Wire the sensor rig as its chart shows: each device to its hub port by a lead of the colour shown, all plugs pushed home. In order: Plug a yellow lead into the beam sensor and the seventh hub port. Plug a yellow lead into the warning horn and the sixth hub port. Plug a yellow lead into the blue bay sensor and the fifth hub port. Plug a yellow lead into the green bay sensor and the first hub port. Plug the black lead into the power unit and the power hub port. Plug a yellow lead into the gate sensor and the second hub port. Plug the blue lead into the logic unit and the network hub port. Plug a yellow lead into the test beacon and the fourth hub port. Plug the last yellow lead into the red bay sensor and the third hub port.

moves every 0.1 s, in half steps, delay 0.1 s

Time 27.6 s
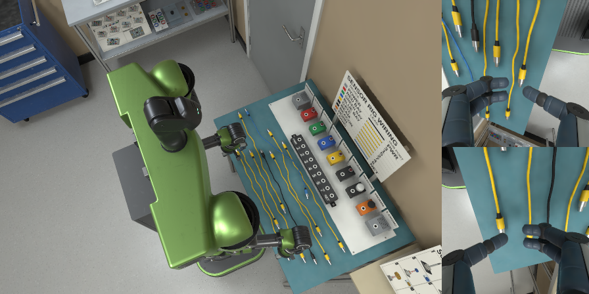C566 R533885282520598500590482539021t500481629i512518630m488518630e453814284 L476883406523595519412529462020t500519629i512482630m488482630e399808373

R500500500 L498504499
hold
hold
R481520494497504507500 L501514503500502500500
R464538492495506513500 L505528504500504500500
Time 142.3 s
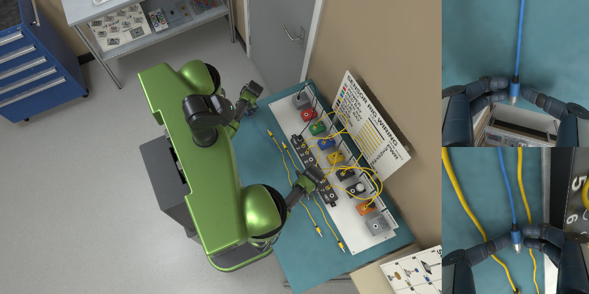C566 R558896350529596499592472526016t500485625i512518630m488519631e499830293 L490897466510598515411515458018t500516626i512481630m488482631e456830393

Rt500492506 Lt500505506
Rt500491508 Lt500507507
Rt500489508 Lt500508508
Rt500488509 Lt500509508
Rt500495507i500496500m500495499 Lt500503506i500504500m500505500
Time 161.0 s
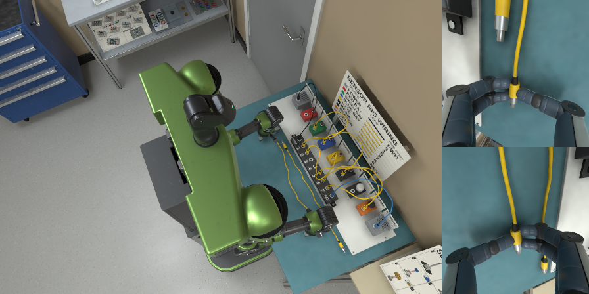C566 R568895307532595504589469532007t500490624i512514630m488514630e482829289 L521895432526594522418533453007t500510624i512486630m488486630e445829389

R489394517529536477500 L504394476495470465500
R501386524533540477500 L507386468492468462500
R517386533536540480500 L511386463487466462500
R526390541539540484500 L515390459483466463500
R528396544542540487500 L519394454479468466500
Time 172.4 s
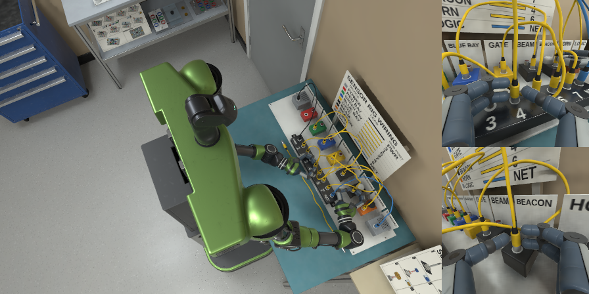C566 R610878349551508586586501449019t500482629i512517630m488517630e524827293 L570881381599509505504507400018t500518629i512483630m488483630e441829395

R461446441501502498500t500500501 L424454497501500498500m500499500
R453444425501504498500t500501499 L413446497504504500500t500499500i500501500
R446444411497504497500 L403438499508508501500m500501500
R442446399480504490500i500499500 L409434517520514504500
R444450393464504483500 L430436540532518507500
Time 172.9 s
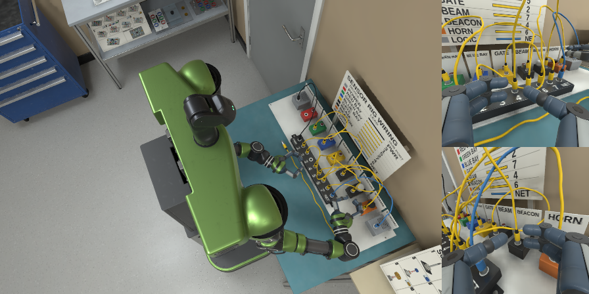C566 R601866334553509585585499447022t500480629i512519630m488518631e509830291 L552871381599510502501510401021t500520630i512481631m488481630e423824394

R456462402448504479500 L489450569546520510500
R469476418438502477500 L546466592552520515500
R483488437433500479500 L576480600556520523500
R493496448430496480500 L570488598554520531500
R497502455431494483500 L525492575553518539500
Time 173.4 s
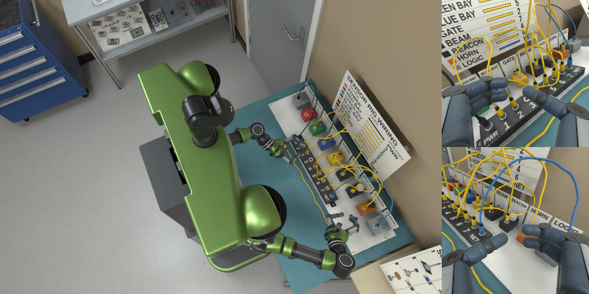C566 R593860315557533575582466453021t500480629i512518630m488518631e495830294 L555862395598520492484542411021t500519630i512482631m488482630e424823381

R495504455431494485500 L477494551551514545500
R491508453429494488500 L423498525549512548500
R490510451430492491500 L388504504546510551500
R493516449429490495500 L366510490543510554500
R496522451429488499500 L363514485539510557500
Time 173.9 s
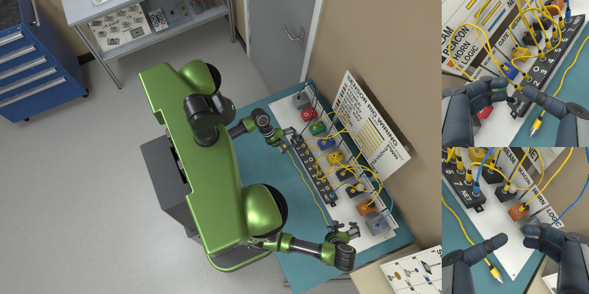C566 R592863305558561554579441482021t500480629i512518630m488518631e492830295 L545862403584553495458561433021t500519630i512482631m488482630e429825381

R496530451429488504500 L393522497542510556500
R498538452431488506500 L438532514543510554500
R498552452432486513500 L498550536545506553500
R499564454434484518500 L542568552543504552500
R499578461444486525500 L556580547536500549500
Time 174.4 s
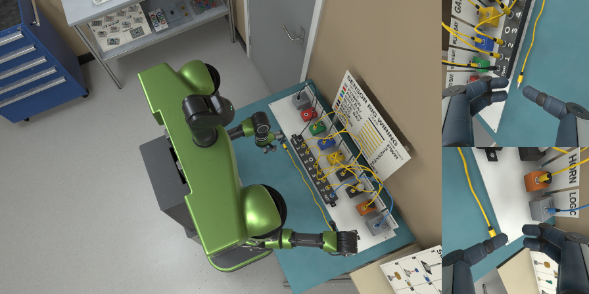C566 R591872294551583523581445519021t500480629i512518630m488518631e492830294 L529870406557581512431556454020t500519630i512482631m488482630e424824386

R499586470458488528500 L550586536525500545500
R499580480474492526500 L530576521513498536500
R498564488486496523500 L513562510505500526500
R498538495 L501538503
R496518498 L498518499500500506500
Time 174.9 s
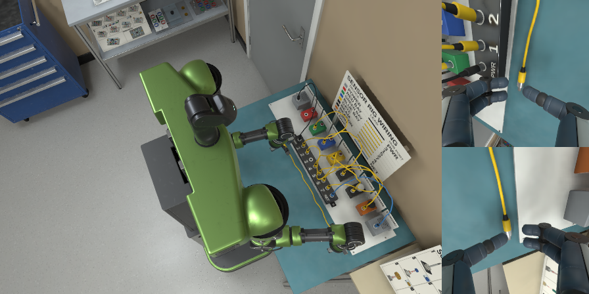C566 R591888288534594505587467537021t500480629i512518630m488518631e500830293 L537886413533591524417541461020t500519630i512482631m488482630e446830393

R497504501499500502500
R497500501
hold
hold
R498504499 L500524504498500506500
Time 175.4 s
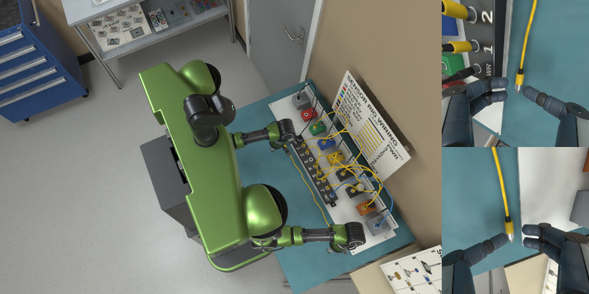C566 R591889288532595504587469537021t500480629i512518630m488518631e502830293 L537887413532592524417539461020t500519630i512482631m488482630e448830394

R496506500499498502500 L501544507495500513500
R494510500498498504500 L501550507494500515500
R496510500498498506500 L500538504495500513500
R496512500 L492522499
R495512502498500506500 L487512495i500497501
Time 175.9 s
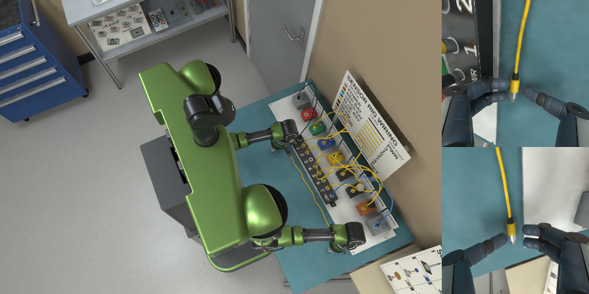C566 R590891288530595504588471538021t500480629i512518630m488518631e503830293 L537895414525595521414531460019t500519629i512484629m488482630e453830394

R497518501 L493506497t500502501
R497524501 L502504501500500500500i500498501
R497530501 L506512502t500505502i500499501
R497530501 L504522502t500505503
R497524501t500499501 L504524502t500505503
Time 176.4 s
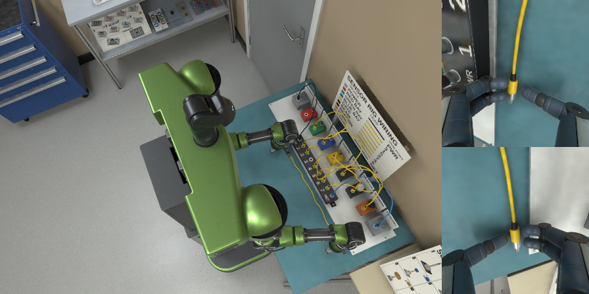C566 R590896288528596503588473538019t500482627i512518630m488518631e504830293 L536896414524595521414531460018t500517627i512482630m488482630e453830394

R501520503t500497503 Lt500507504
Rt500495505 Lt500508506i500499502
Rt500493507 Lt500509507
Rt500492508 Lt500511509
Rt500490509 Lt500512509
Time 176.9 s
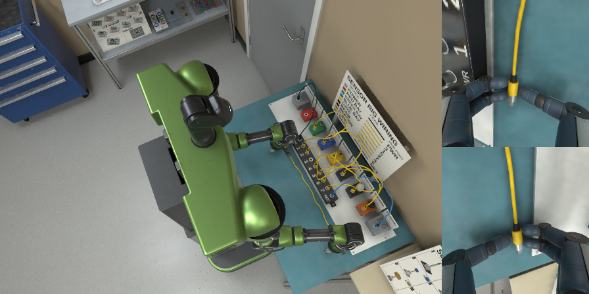C566 R589896288528596503588473538016t500486625i512518630m488518631e504830293 L536896413524595521414531460016t500515625i512481632m488482630e454830394

Rt500499506i500495501m500495500 L507518503t500503506i500506499m500505500
Rt500500504i500495500 L507522503t500501505
Rt500501504i500495500m500494500 L507524503t500501505i500506499m500505500
Rt500498502i500497498m500497498 Lt500506505i500501499m500501500
Rt500504498i500492495m500492495 L506518502500500500500t500500502i500506497m500505497
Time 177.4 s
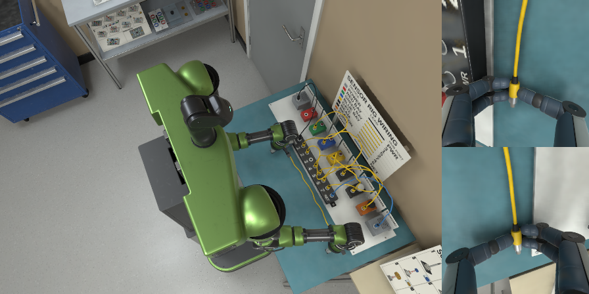C566 R589897288528596503588473538009t500489625i512516631m488515632e504830293 L536897413524595521414531460009t500511624i512484631m488485631e454830394

Rt500510494i500487492m500487492 Lt500494498i500512494m500511494
Rt500512493i500486492m500486492 Lt500490495i500515492m500515491
Rt500511495i500486493 L504516502
R501506503 L504514502i500514493m500513493
R498494504500502496500t500510496 L504504502498494499500t500491497
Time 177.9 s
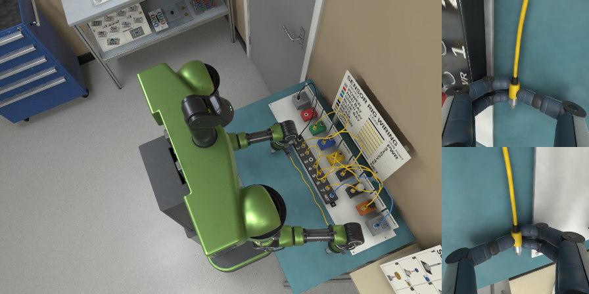C566 R590897288528596503588473538007t500491623i512514629m488514630e504830293 L536897414525595521414532460007t500510622i512486629m488486630e453830394

R497478507500504489500 L503490499496490494500
R493452512503508482500 L504470495492482488500
R485426515506512474500 L503446493490476483500
R476402521511516468500 L499422491486468477500t500489494
R470386527515522463500 L498406488481462473500
